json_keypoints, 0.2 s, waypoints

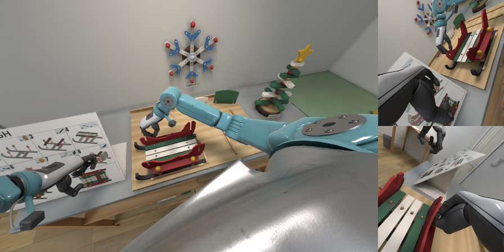R 475 -91 102, -7 5 -100, 51 86 1, 0, tips 15 42 123, 24 54 125, 6 52 123. L 397 157 167, 0 -1 -100, -70 71 0, 27, tips 16 -18 107, 16 -76 108, 6 -43 74. Base. Head -35 52. Camera 109 -43 594, 51 -35 -79, -57 -82 0
{"right": {"points": [483.4, -96.9, 221.6, 469.9, -99.2, 102.0, 480.0, -81.9, 102.2], "thumb": [15.3, 42.2, 122.6], "index": [23.5, 53.5, 124.5], "middle": [5.8, 52.4, 123.1]}, "left": {"points": [397.1, 158.3, 286.8, 380.4, 174.0, 166.7, 413.4, 140.7, 166.9], "thumb": [16.5, -18.0, 106.5], "index": [16.5, -76.4, 107.9], "middle": [6.1, -43.4, 74.0]}, "base": [0.0, 0.0, 0.000], "head": [-0.608, 0.907]}

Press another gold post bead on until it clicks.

{"right": {"points": [483.9, -96.6, 204.5, 469.1, -100.2, 85.0, 479.3, -82.8, 84.9], "thumb": [15.3, 41.9, 122.3], "index": [23.6, 53.1, 123.8], "middle": [6.3, 54.0, 123.4]}, "left": {"points": [398.9, 158.2, 286.2, 381.9, 173.8, 166.1, 414.9, 140.6, 166.3], "thumb": [16.2, -17.6, 107.2], "index": [15.7, -76.8, 107.9], "middle": [6.1, -43.5, 74.1]}, "base": [0.0, 0.1, 0.000]}
